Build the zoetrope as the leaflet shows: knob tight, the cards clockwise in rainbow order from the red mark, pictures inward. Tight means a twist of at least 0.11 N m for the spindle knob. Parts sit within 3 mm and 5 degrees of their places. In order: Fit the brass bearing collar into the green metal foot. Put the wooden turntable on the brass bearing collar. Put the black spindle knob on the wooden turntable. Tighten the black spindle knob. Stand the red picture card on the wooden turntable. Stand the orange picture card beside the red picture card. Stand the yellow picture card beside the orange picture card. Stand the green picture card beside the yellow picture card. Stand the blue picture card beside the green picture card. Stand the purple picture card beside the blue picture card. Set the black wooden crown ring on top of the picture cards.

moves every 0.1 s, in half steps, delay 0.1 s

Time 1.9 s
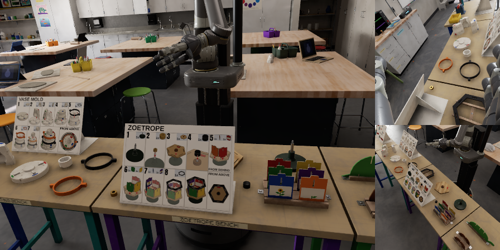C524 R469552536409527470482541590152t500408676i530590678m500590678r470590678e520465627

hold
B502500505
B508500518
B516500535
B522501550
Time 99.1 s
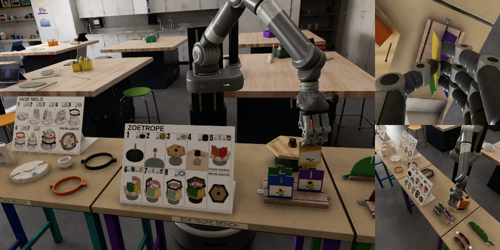C524 R600616464508597476521475406000t500489676i530511678m500510678r470510678e550491550

R491472514478424509500
R491478514478424513500
R491484514481422519500
R491488514481422525500
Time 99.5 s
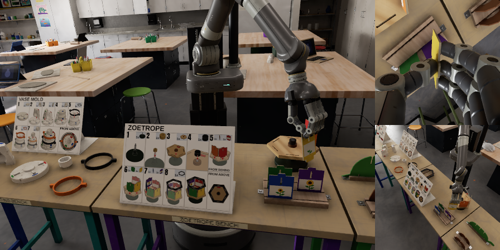C524 R598610467517593467572465440000t500489676i530511678m500510678r470510678e540485553

R491494514483422527500
R491498514487422529500
R490498512491422528500
R490500512495422528500
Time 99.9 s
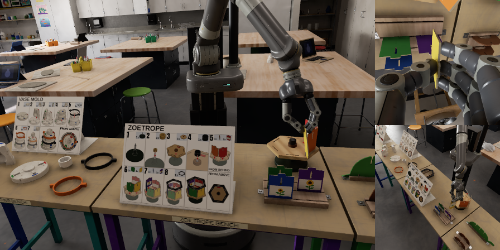C524 R596609470518592466598480497000t500489676i530511678m500510678r470510678e533484553

R490502512499424528500
R492502510505426526500e463524467
R494500508513432524500e460534455
R494502506517436521500e470540451
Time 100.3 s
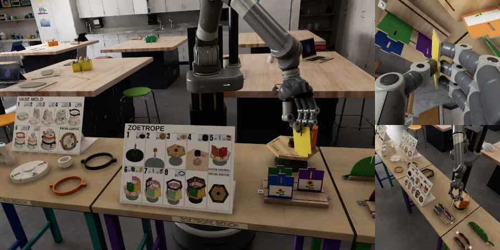C524 R594609473516595475588497547000t500489676i530511678m500510678r470510678e527487548

R494504506523436517500
R496504508527438515500
R496506508526444511500
R501512514524452507500
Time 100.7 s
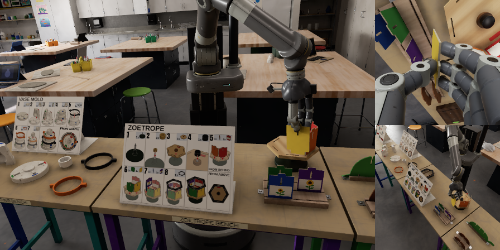C524 R592610475509600497555497583000t500489676i530511678m500510678r470510678e522496538

R505522524518466503500
R511530536508482502500
R511530538
R509524534
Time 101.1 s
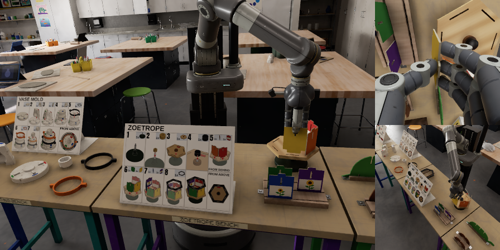C524 R594615481505599512531487594000t500489676i530511678m500510678r470510678e524503532

R507516522
R504508510
R502504504502500500500
Rt500513494m500489495
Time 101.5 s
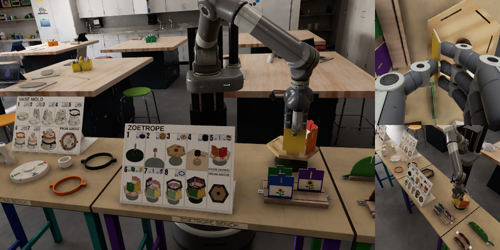C524 R595618485504599512531487594000t500489676i530511678m500510678r470510678e524503532

hold
hold
hold
R498500500
R498500500498500500500
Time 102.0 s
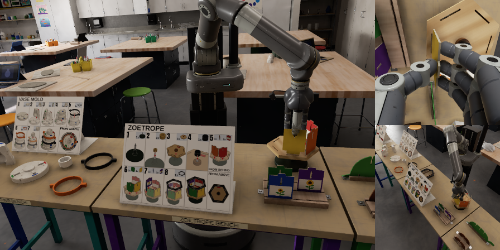C524 R595618485504599513531487594000t500489676i530510678m500510678r470510678e525503532

R498500500
R498500500
R498504498498500500500
R500508500
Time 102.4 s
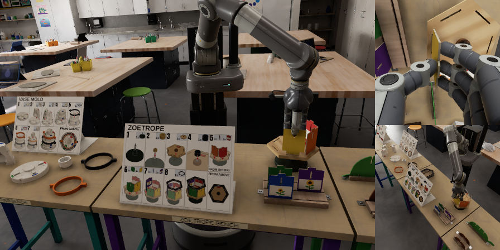C524 R595619485504599511531488594000t500489676i530510678m500510678r470510678e524503532

R500508500
R500508500
R500510500
R500510500
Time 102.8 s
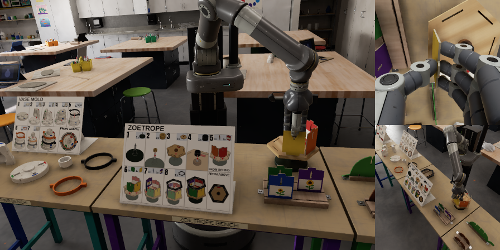C524 R595620485504599511531488594000t500489676i530510678m500510678r470510678e525503532

R500508500
R500508500
hold
R500502500
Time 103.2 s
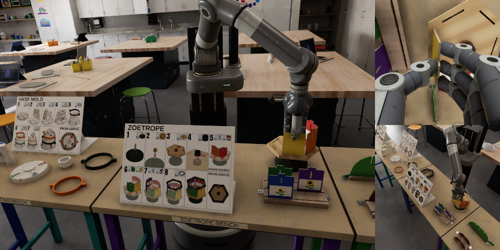C524 R595623485504599511531488594000t500489676i530510678m500510678r470510678e525504531

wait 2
Rt500509496i500495498m500492497r500495498
Rt500503499i500499499m500498499r500498499
Rt500499500i500501500m500501500r500501500
Rt500498500i500502500m500502500r500502500
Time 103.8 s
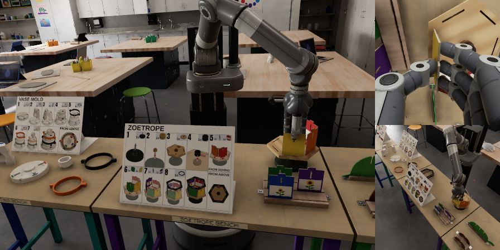C524 R595623485504599511531488594000t500488676i530511678m500510678r470510678e525504531

Rt500497500i500503500m500503500r500503500
Rt500495500i500504500m500504500r500504500
Rt500492500i500507500m500507500r500507500
Rt500494500i500505500m500505500
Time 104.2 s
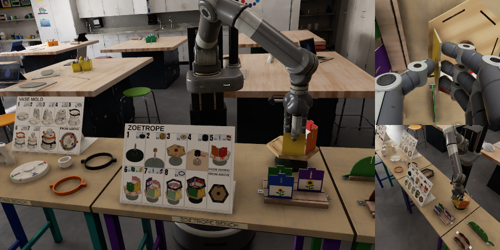C524 R595623485504599511531488594009t500483676i530516678m500515678r470515678e525504531

hold
Rr500501500
hold
hold
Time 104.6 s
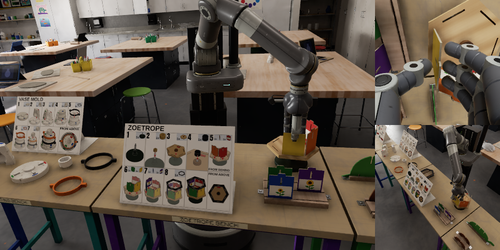C524 R595623485504599511531488594016t500479676i530519678m500518678r470519678e525504531

hold
hold
R500474500t500501500i500499500r500499500
R498448500
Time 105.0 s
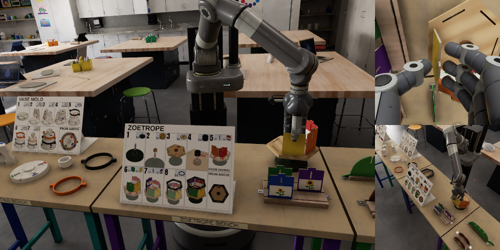C524 R595621485504599511531488594016t500479676i530519678m500518678r470518678e525503532

R498436500498506500500
R496442498494514500500
R492462490486534499500
R485484485478554493500
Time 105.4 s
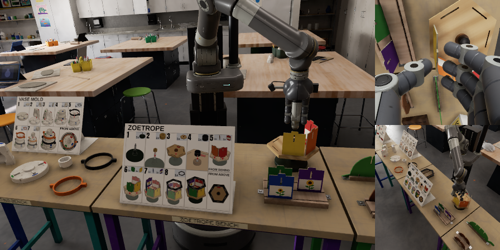C524 R594609484506600504544494590015t500480676i530518678m500518678r470518678e523495539

R481496483476564489500
R481500483475566485500
R481504479479568481500
R481504479483572479500e526466547
